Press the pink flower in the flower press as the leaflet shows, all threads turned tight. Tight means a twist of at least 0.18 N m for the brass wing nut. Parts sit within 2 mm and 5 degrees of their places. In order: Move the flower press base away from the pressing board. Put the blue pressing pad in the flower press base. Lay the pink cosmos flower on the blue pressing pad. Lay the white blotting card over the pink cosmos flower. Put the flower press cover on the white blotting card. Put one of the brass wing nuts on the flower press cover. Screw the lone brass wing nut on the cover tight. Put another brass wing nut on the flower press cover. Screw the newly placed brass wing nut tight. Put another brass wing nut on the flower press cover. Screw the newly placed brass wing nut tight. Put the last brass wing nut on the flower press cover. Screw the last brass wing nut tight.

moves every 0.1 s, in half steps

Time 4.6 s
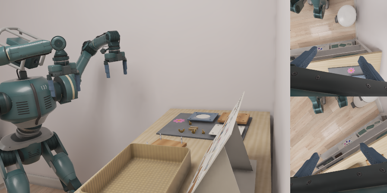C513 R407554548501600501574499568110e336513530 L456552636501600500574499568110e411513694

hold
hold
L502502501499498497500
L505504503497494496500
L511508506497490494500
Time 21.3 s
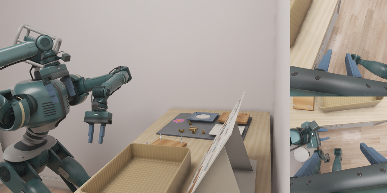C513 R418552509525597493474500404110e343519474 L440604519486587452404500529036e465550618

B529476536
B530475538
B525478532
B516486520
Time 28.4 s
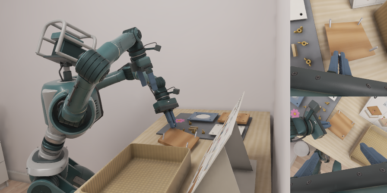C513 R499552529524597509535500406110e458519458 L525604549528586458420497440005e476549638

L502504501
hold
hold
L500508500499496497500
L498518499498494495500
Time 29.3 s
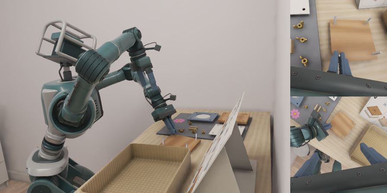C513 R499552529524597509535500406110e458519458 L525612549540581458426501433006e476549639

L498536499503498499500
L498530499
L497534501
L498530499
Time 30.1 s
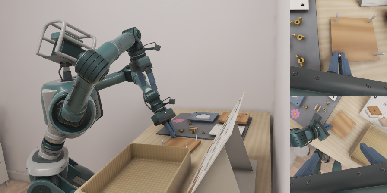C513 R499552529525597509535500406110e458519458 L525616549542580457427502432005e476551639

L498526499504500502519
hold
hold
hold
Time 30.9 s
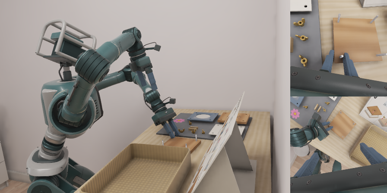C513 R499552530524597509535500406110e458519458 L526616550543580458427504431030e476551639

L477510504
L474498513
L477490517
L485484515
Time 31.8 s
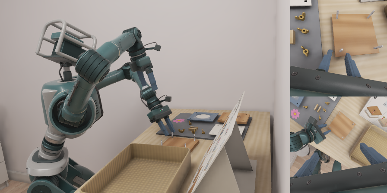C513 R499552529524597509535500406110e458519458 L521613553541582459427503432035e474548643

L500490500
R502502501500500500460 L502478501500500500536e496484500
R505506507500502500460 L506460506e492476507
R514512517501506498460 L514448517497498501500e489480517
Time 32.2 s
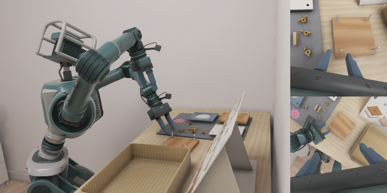C513 R500552530524597509534500406102e458519458 L521609553541582459427503432045e473545644

R532524533501514494460 L527436533496496500500e483482532
R547536551503520490460 L539434549491496500500e480490541
R561548567504526489460 L552444563489494499500
R570556577505530487461 L560462574488492498500
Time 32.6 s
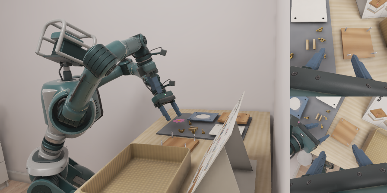C513 R509559540531595507521500402066e464516467 L529596563543579456429500429071e469543652

R576558582507532483500 L564476578488490498500
R576558582510532482500 L565488581488488498500
R574558581510530482500e540494594 L564494578489488496500
R570554577510528485500e537500595 L560500574491490495500
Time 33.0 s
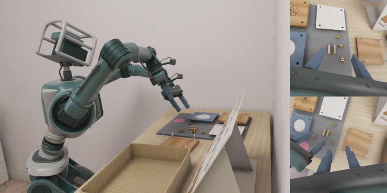C513 R525572557542591503498504400036e474513486 L543592580548574453435494424071e466549661

R570552577510528485500 L561500572491490495500
R570552577511528483500 L559500571490490497500
R572552580512528482500 L561502576490488497500
R576552582514528483500 L565502581491486495500
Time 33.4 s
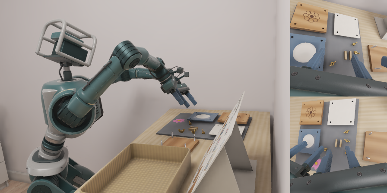C513 R540583573552585500479513403036e482517507 L556592595553570452441491420071e465555665

R578550586517528482500 L567506582493486496500
R577546585517528482500 L565512581493486496500
R568540576514524483500e520568588 L558518570493488496500
R557538563513520484500e518570571 L549522561495490497500
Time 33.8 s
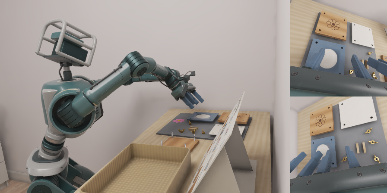C513 R556593590562579497462526411036e488530528 L569594612559566454448487415071e466562664

R544536549511516488500e514568553 L539526546496492498500
R534534539508512489500e510562540 L528528536498492499500
R524526527507508492500e508548527 L521524525499494497500
R516518516505504496500e507534517 L514516517499496497500
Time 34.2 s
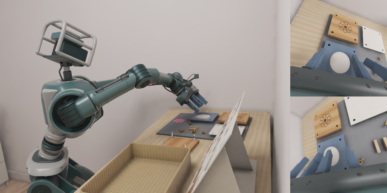C513 R563600598567574496456534417036e490542537 L576600621562564456453486413071e468566662

R510508507 L507510508
hold
hold
hold
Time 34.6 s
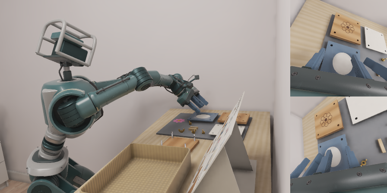C513 R564601599567574496456536417036e491545538 L577601622563564456453486413071e468567661

R500510500501502498500 L500508500
R502520501e505518498 L502518501
R504536502e509532496 L504532502499500497500
R505546498501500498500 L505540503
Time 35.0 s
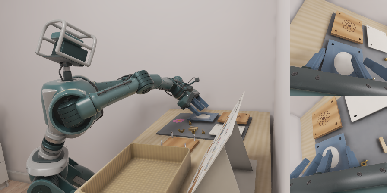C513 R565606599568573496456536418036e492548538 L577606622564563456453487413071e468569661

R504544500 L504542502
R504536502501500498500 L503532499501498498500
R503524506 L498522495
R504514509 L497514494500500500500
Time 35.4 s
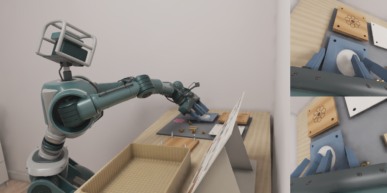C513 R566613600569573496456537418036e492553539 L577612621565563457454487412071e468573661

R503506511 L495508493
R503500511e499514511 L494502490
R503496511e501516503 L493500487
R504490509e502510501 L496494486
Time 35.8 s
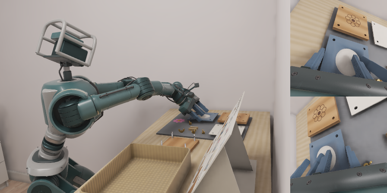C513 R566614601568573495455536418038e492556541 L577612621565563458454488412073e468573662

R502480508 L494482485
R502468508 L494470485
R501470507 L496472486
R501478507 L497480485
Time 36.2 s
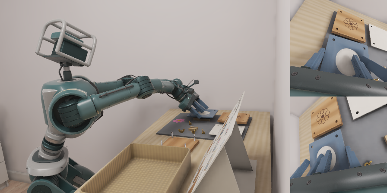C513 R566609601568573495455536418038e492554540 L577607621565563458454488412073e468570662

R502488508
L496494486
hold
hold
R487492500 L482494479
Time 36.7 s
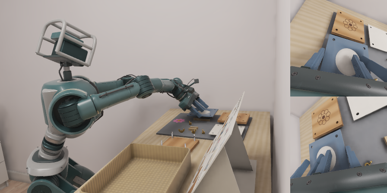C513 R567608601568573495455536418038e492554540 L577606621565563458454488412073e468570662

R469486490 L465488467
R449480477 L444484456
R431482467 L427484446e466456541
R416486457 L410488440e461450542
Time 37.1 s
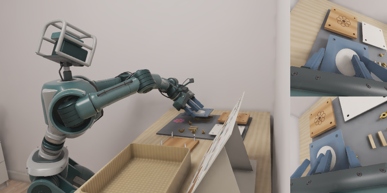C513 R557605595568573495456536418038e494545531 L567604616565563458454488412073e463564669

R409490453503500499500 L401492435498502504500e466456534
R409494450 L401498435
R411496454 L406498435
R410496451 L403498436497502501500
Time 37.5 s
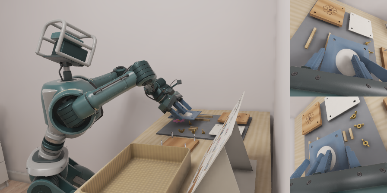C513 R538604585569573495455536418038e493535519 L548602604565563458454488412073e456556676

R409494450e489464458 L401494435
R417492455e487466466 L410492440
R429492464e488474473 L424492447
R452494476e492484482 L446496461
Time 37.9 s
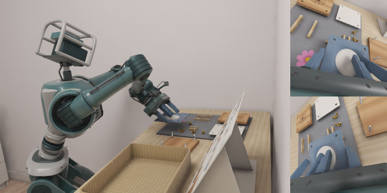C513 R520603575569573495456536418038e490529511 L531601594566563458454489412073e453554678

R471494486 L463498471
R489496496 L478498481
R496498503
hold
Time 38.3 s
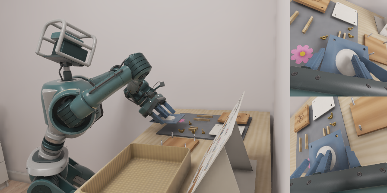C513 R516603572568573495455536418038e490528510 L526601591565563458454488412073e453555678

hold
B500500499
B500499491
B500498475
B500497457
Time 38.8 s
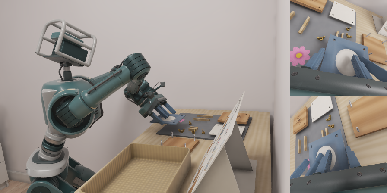C513 R516603568568573492453536420038e488528507 L527601587564563456452488413073e456554676

B500497443
B500496436
B501496433
B501496437
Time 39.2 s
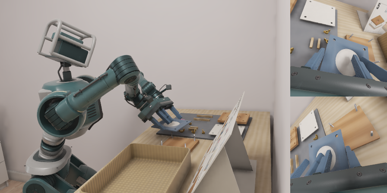C513 R515603546566573480439536429038e477528490 L530601562555563445437488423073e476554663

B500497448
B500498462
B500499480
hold
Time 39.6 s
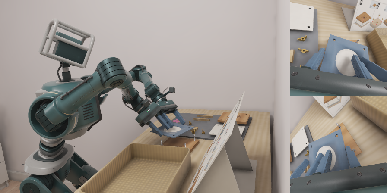C513 R513603531563573473431536437038e468528481 L529601546548563439428488431073e488554652

hold
hold
hold
R504496505503498499500
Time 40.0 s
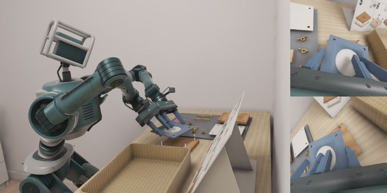C513 R513603532563573473431536437038e469528481 L529601546548563439428488431073e488554653

R504498502503492499500 L488502493499496502500
R501498498503484499500 L481502492499486502500
R496502491503470499500 L469504490498474504500
R491502488503460499500 L460504490498466504500
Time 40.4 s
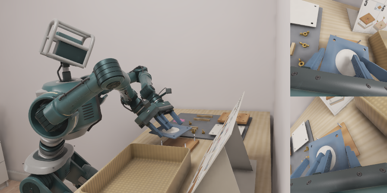C513 R512603530565574482441535428038e467528475 L526602546556564447439488422073e489556651

R491502491503466499500 L462504491498470504500
R497500496503476499500 L473502492497480501500
R501498503 L486500492497492501500
hold
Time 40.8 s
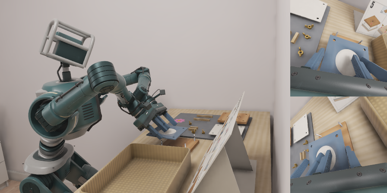C513 R511604528567574491450535420038e463529467 L522602546562564455450487414073e492557645

hold
hold
R511498501 L500500487
R519498494e495500493 L508500481
R531500485e492502485 L521500470496502503500e510496478
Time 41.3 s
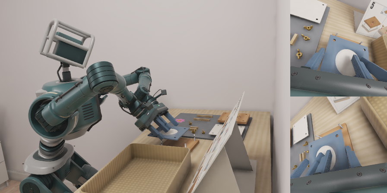C513 R513604526567574491451535420038e463529466 L524602544562564455450487414073e492557644

R539498478501498498500 L529502463
R543500476 L533504461
R539504478 L529506463
R527508488 L520508472
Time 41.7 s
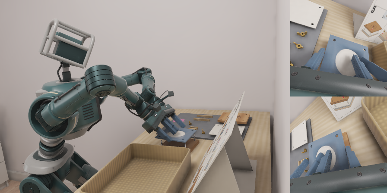C513 R520605520566574491451534420038e461531462 L532604538562564455451487414073e495557638

R516512495 L509514480
R510514503 L500516488
R506514506 L494516490
R502516508e508506507 L493518492
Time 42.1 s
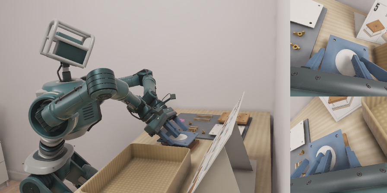C513 R522609519566574491450534420038e462534461 L533607538562564455451487414073e495560637

R502518508 L493520492
R502520508 L494520490
R502520508 L494522490e503512495
R502514508 L493516492e501504498
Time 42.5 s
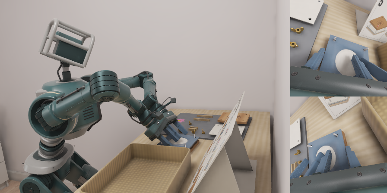C513 R522613519566574491450534420038e464535462 L533612538562564455451487414073e496562636

R502508508 L491510491
L491504491
R502498508 L494500490
R502498508
hold
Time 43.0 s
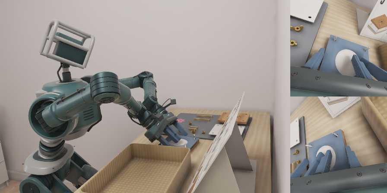C513 R522614519567574491450534420038e465537462 L533613538562564455451487414073e496562636

hold
L491500491
hold
R503500506503496499500 L491500491495502502500
L491500491
R502500508
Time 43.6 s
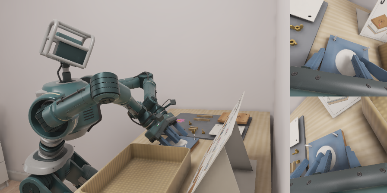C513 R522614519566574491451534420038e464537462 L533613538562563454451486414073e496563636

L494500490
hold
hold
L491500491
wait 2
R502500505 L495498493499502502500
R500498504501498498500 L498496495
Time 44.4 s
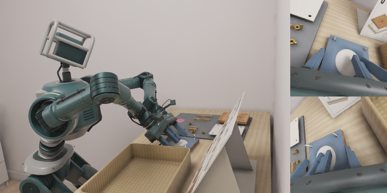C513 R522614519566574491451534420038e464537462 L533613538562564455451486414073e496563636

R498494499501500498500 L501490498
R497484496501502498500 L503482504
R497468494e485476494 L505466507498500499500
R497456494 L507456508
